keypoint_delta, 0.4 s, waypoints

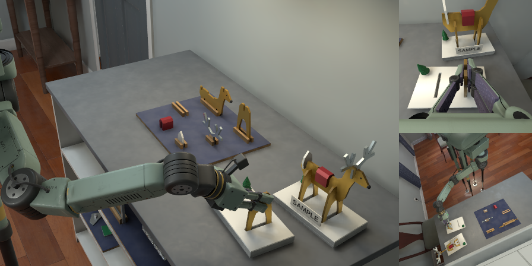R 150 757 876, 74 58 34, 42 0 -91, 5. Base. Camera 1677, 1 55 84, 100 -1 0

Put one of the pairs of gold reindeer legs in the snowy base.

R500500501485500533515500467 B500500500
